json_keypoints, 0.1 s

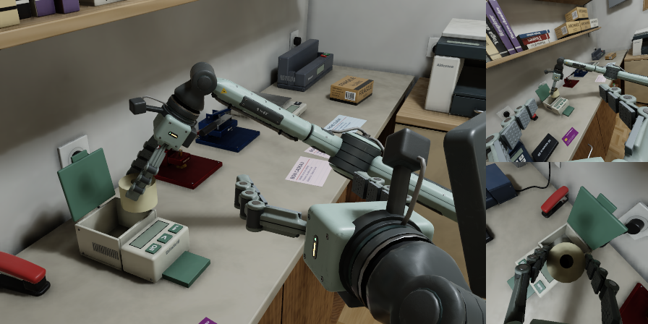R 781 -68 152, 45 36 -82, 63 -78 0, 70. L 365 142 366, 66 -73 -15, -75 -66 -10, 116. Camera 223 548 609, 41 -79 -46, -89 -46 0
{"right": {"points": [726.8, -111.2, 250.4, 752.6, -32.8, 152.4, 809.2, -102.7, 152.6]}, "left": {"points": [285.3, 230.3, 384.5, 314.2, 97.7, 359.5, 415.8, 187.2, 372.8]}}

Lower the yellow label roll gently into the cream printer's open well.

{"right": {"points": [740.0, -99.5, 247.4, 767.5, -23.3, 149.4, 820.4, -88.6, 149.6]}, "left": {"points": [285.2, 230.2, 384.5, 314.0, 97.6, 359.5, 415.7, 187.0, 372.8]}}
